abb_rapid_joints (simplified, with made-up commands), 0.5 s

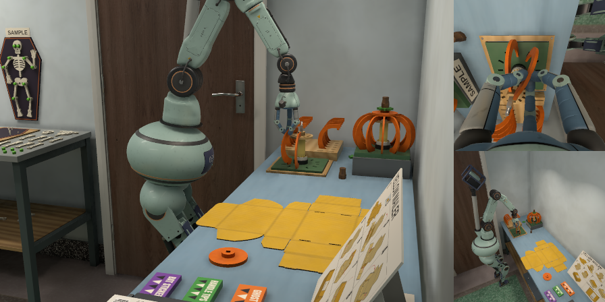R joints -1 13 128 -2 30 -138, 362 3 933, 3 -1 -100, -77 63 -3, 2, tips 0 -11 146, 6 5 144, -6 5 144. Torso joints 277. Base. Camera 447 -1857 1307, -16 96 -24, 99 17 -1
MoveAbsJ [-0.9,13.0,127.8,-1.8,30.0,-138.2], v10, fine, tool0;
g_MoveTo 1.6;
Set_thumb [0.0,-10.8,145.9];
Set_index [6.1,5.1,143.8];
Set_middle [-5.6,5.1,144.1];
Set_torso [276.9];
Set_base [0.0,0.0,0.0];

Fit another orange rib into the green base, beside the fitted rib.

MoveAbsJ [-1.3,14.8,127.3,-3.0,29.3,-136.5], v30, fine, tool0;
g_MoveTo 9.1;
Set_thumb [0.0,11.3,131.9];
Set_index [-3.9,-11.9,132.8];
Set_middle [5.4,-12.9,132.1];
Set_base [-0.1,-0.1,0.0];
